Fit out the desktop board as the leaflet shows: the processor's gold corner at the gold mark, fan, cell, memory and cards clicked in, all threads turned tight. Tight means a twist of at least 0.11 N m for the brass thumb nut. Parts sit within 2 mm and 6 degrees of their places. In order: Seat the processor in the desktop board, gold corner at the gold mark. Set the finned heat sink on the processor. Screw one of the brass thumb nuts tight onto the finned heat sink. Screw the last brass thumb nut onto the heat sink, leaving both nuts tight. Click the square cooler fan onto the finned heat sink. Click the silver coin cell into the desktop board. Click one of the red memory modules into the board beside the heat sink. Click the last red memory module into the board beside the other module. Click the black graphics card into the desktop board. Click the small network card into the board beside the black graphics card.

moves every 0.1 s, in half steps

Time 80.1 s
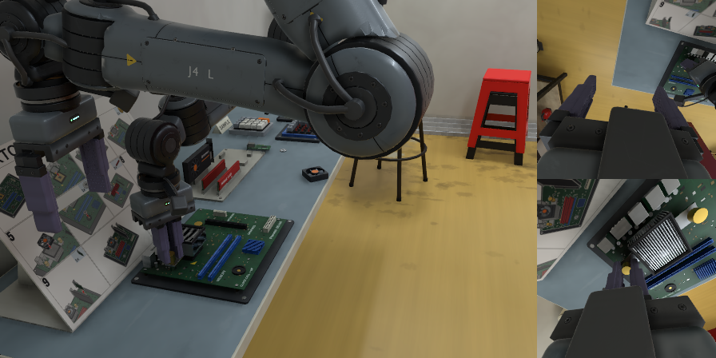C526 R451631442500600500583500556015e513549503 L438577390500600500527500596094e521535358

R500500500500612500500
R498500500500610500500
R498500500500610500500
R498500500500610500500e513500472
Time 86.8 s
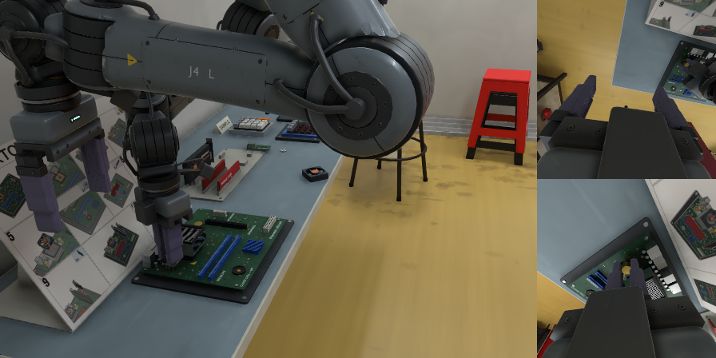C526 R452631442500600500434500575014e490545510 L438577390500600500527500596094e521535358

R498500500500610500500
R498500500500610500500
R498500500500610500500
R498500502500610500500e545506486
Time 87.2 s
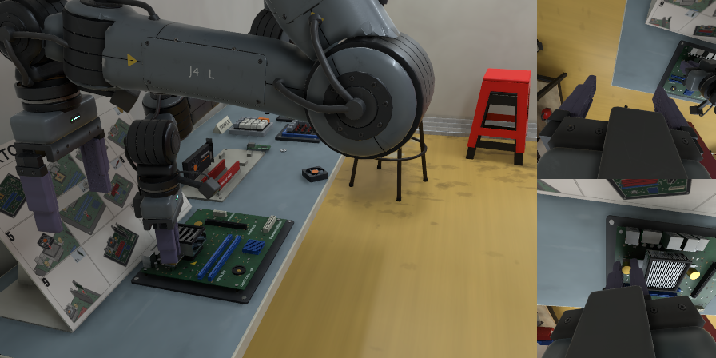C526 R452631442500600500513500599014e504548506 L438577390500600500527500596094e521535358

R498500502500610500500
R498500502500610500500
R498500502500610500500
R498500502500610500500
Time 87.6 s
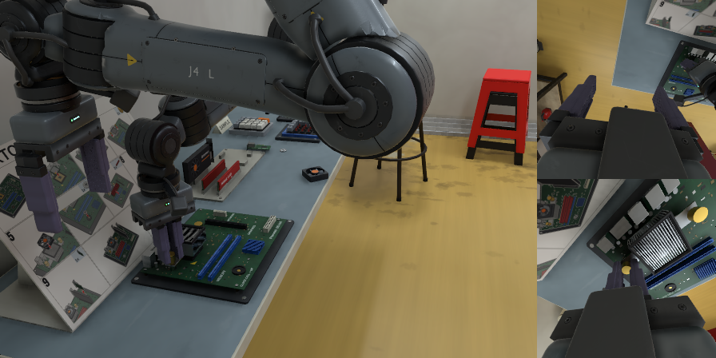C526 R452631442500600500583500556014e513549502 L438577390500600500527500596094e521535358

R498500502500610500500
R498500502500610500500
R498500502500610500500e517500477
R498500502500610500500
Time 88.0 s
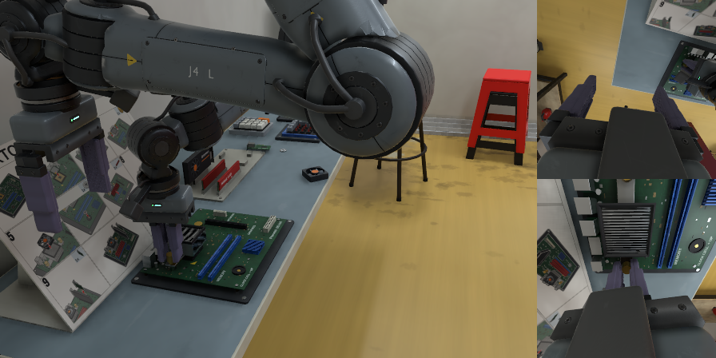C526 R451631442500600500597500476014e518549497 L438577390500600500527500596094e521535358

R498500502500610500500
R498500502500604500510
R500500502500564500506
hold
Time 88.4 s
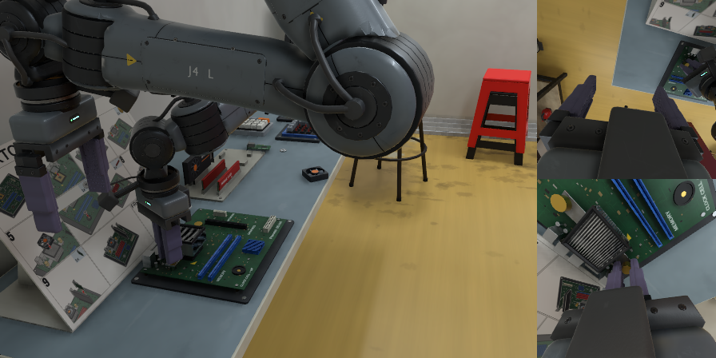C526 R451631442500600500566500425014e521548490 L438577390500600500527500596094e521535358

R500500502500502500500
hold
hold
hold
hold
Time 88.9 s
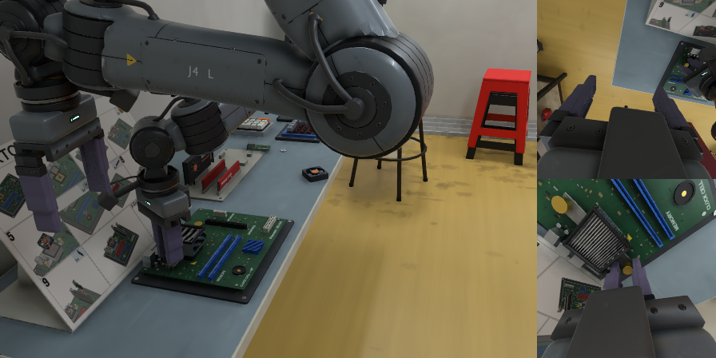C526 R451631442500600500566500425020e521548490 L438577390500600500527500596094e521535358

hold
R498500500500452500500
R498500500500406500500
R500500502500390500500
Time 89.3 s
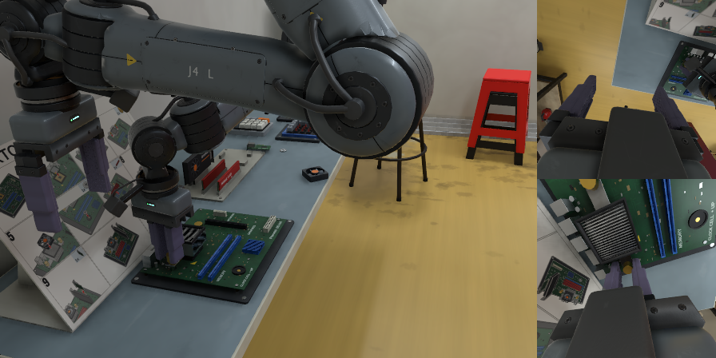C526 R451631442500600500592500462020e519549493 L438577390500600500527500596094e521535358

R502500500500390500500
R502500500500390500500
R500500500500390500500
R500500500498390500500e475500526
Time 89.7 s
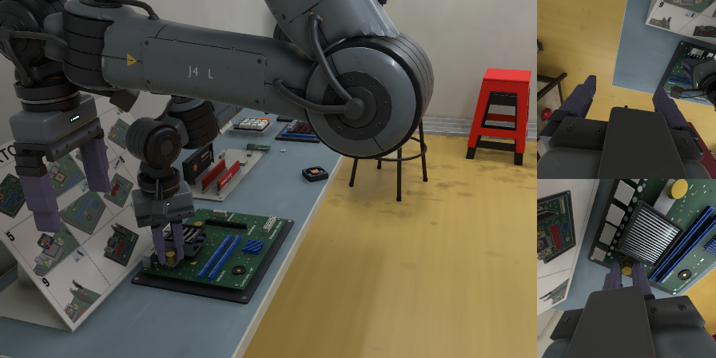C526 R451631442499600501590500544020e515549500 L438577390500600500527500596094e522535358

R500500498498390498500
R500500500500390498500
R500500498500390500500
R500500500500390500500
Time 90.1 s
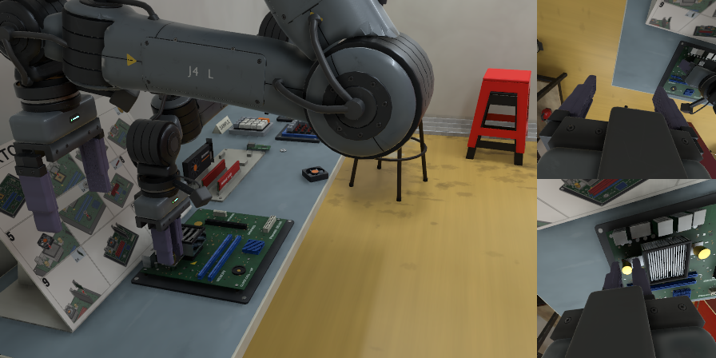C526 R451631442499600500527500596020e508549505 L438577390500600500527500596094e521535358

R500500502500390498500
R498500500498390498500e445492514
R500500500498390500500
R500500502500390500500
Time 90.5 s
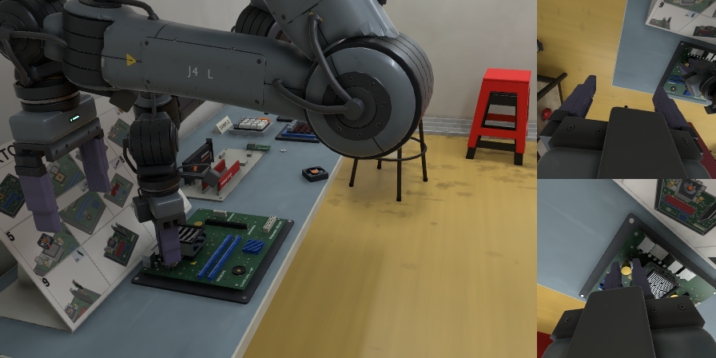C526 R451631442499600500445500584020e497547509 L438577390500600500527500596094e522535358

R502500500500390498500
R498500498500390498500
R498500498500390500500
R500500500500390500500e427470509
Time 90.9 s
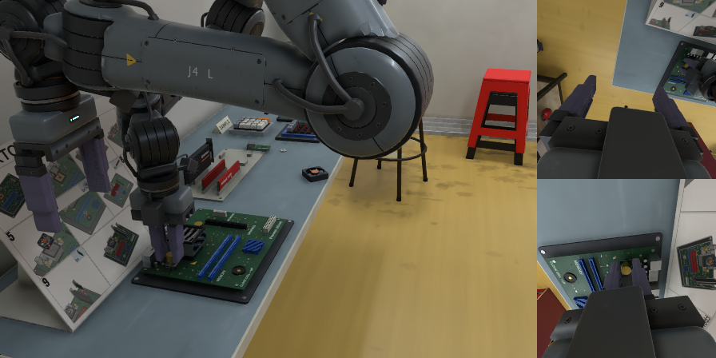C526 R451631442500600500401500515020e483542512 L438577390500600500527500596094e521535358

R502500500500390500500
R500500500500390500500
R500500498500390500500
R498500500500390498500
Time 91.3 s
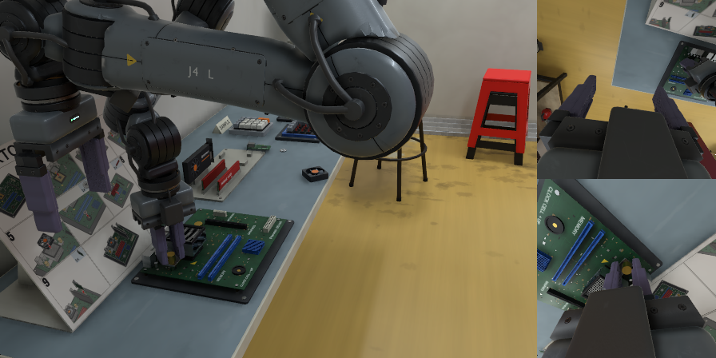C526 R451631442500600500424500435020e468535512 L438577390500600500527500596094e521535358

R498500500500390498500
R500498500500390500500
R502498500500390500500
R500500500500390500500
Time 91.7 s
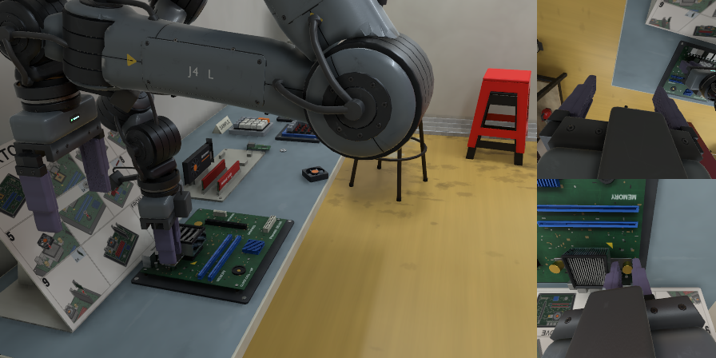C526 R451631442500600500497500400020e457527509 L438577390500600500527500596094e521535358

R498500498500390500500
R500500500500390500500e454456471
R500500500500398500479
R500500500500436500500
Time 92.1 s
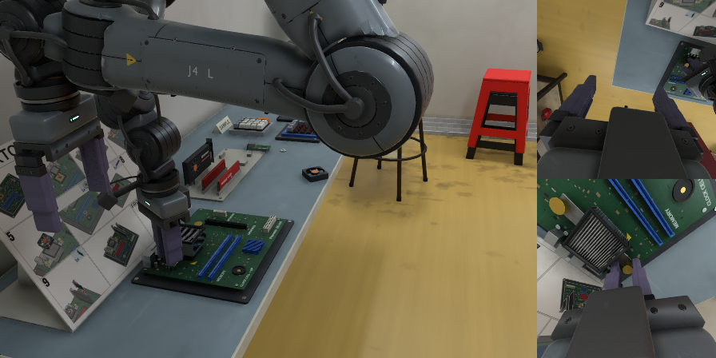C526 R451631442500600500568501427020e447518503 L438577390500600500527500596094e521535358

R502500500500478498500
hold
R500500502500500500500
hold
hold
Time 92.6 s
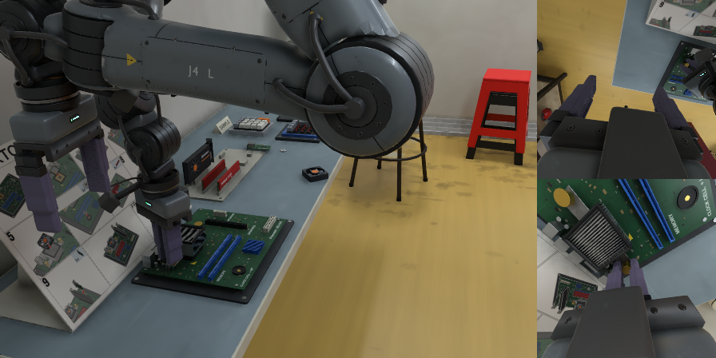C526 R451631442500600500571500430014e446517503 L438577390500600500527500596094e522535358

R500500502500548500500
R500498502500596500500
R500500502500612500500
R500500502500610500500
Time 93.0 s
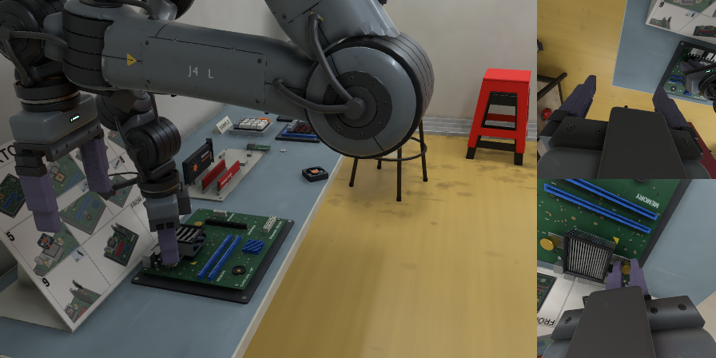C526 R451631442500600500512500401014e452523507 L438577390500600500527500596094e522535358

R500500500500612500500
R500498500500612500500
R500498500500612500500
R500500500500610500500
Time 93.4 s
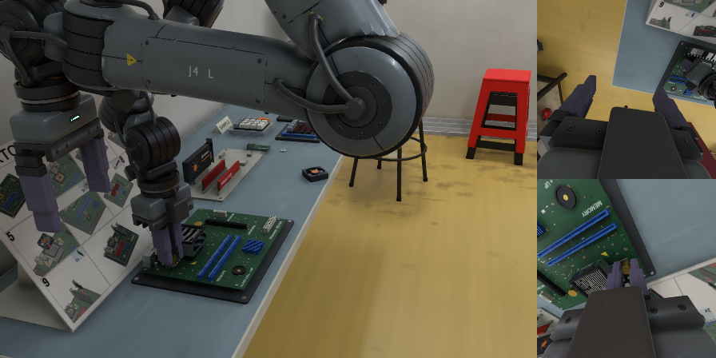C526 R451631442500600500441500419014e464532511 L438577390500600500527500596094e522535358

R500498500498610500500
R500498500498610500500e552530505
R498498500500610500500
R498500500500610500500
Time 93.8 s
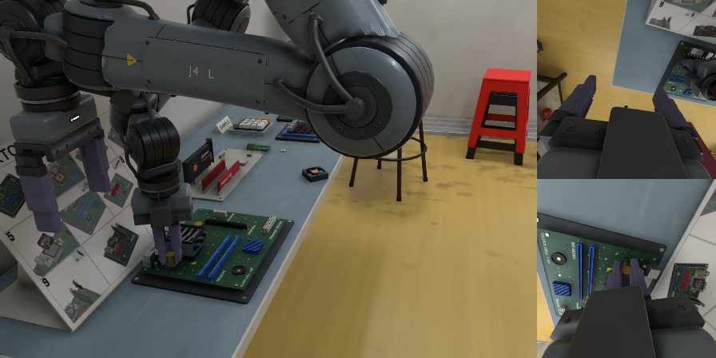C526 R452631442500600500400500500014e476539512 L438577390500600500527500596094e522535358

R498498500500612500500
R498498500500612500500
R498500500500610500500
R498500500500610500500
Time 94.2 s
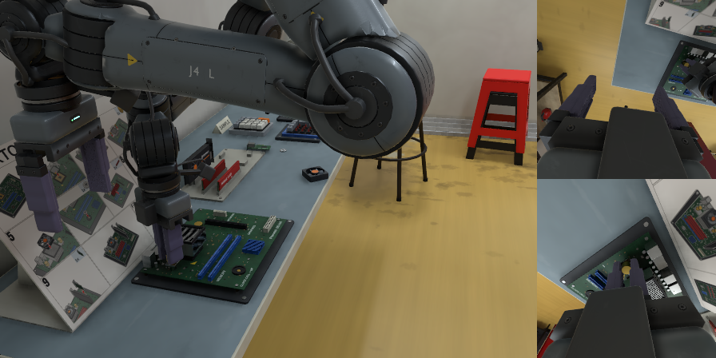C526 R452631442500600500434500575014e491545510 L438577390500600500527500596094e521535358

R498500500500610500500
R498500500500610500500
R498500500500610500500e550510485
R498500502500610500500
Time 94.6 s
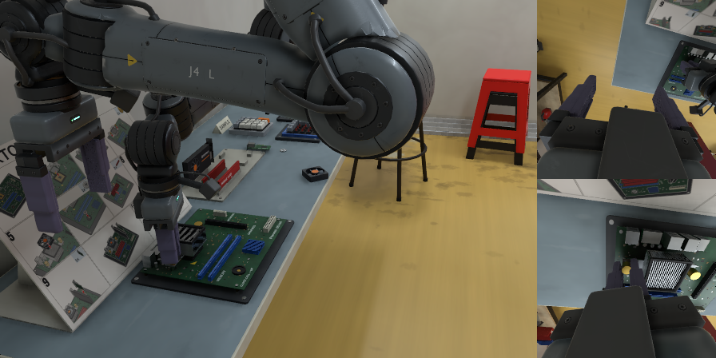C526 R452631442500600500513500599014e504548506 L438578390500600500527500596094e521535358

R498500502500610500500
R498500502500610500500
R498500502500610500500
R498500502500610500500
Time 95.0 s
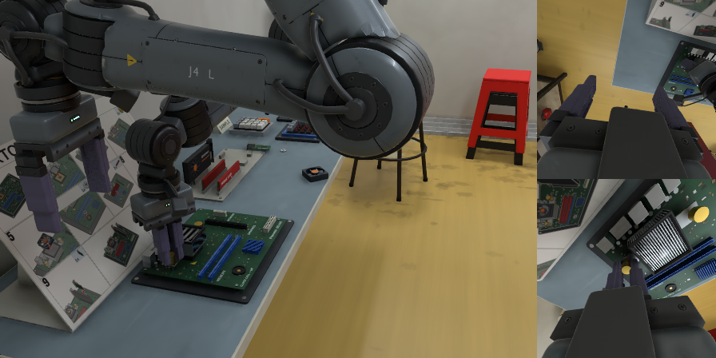C526 R452631442500600500583500556014e513549502 L438577390500600500527500596094e521535358

R498500502500610500500
R498500502500610500500e520500477
R498500502500612500500
R498500502500612500500
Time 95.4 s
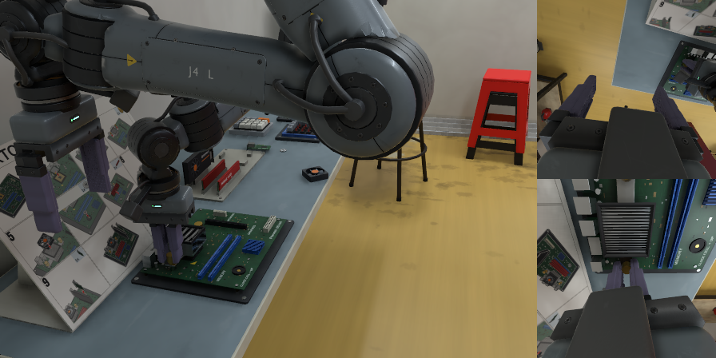C526 R451631442500600500597500475014e518549497 L438577390500600500527500596094e521535358

R498500502500610500500
R500500502500602500510
R500500502500564500506e508498481
R500500502500522500500
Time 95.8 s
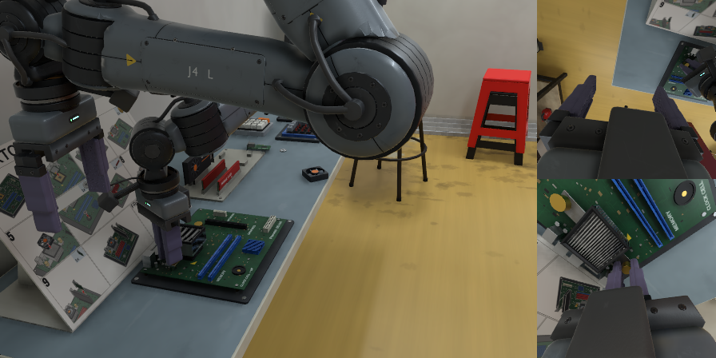C526 R451631442500600500566500425014e521549490 L438577390500600500527500596094e521535358

hold
hold
hold
hold
hold
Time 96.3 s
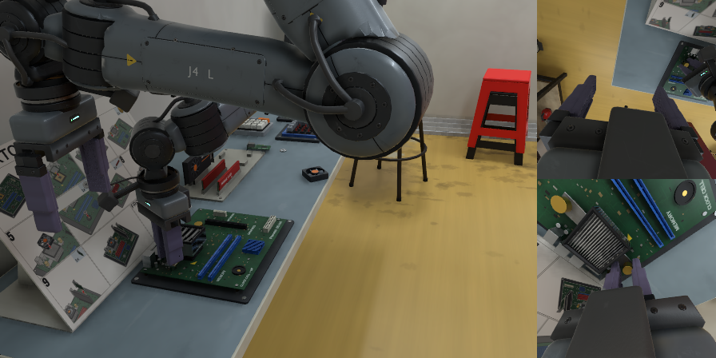C526 R451631442500600500566500425020e520549490 L438577390500600500527500596094e521535358

hold
R500498500500452500500
R500498500500406500500
R500500502500390500500
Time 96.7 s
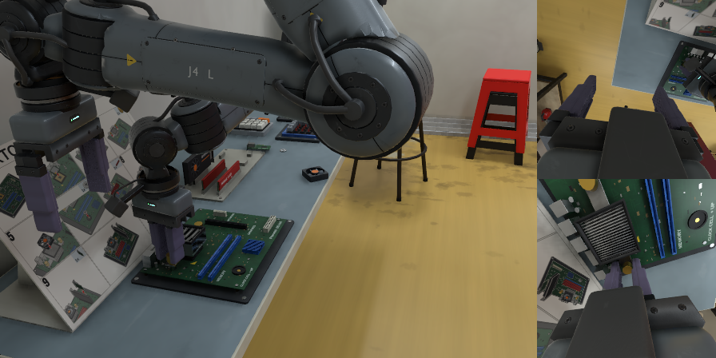C526 R451631442500600501592500462020e519549494 L438577390500600500527500596094e521535358

R500500500500390500500
R500500500500390500500
R500500500498390500500e477500528
R500500500498390498500
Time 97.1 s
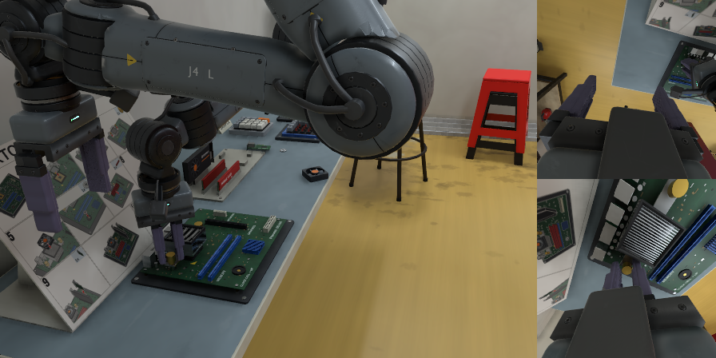C526 R451631442499600500590500544020e515549501 L438577390500600500527500596094e521535358

R498500500500390498500
R500500498500390500500
R500500498498390500500
R500500502500390498500
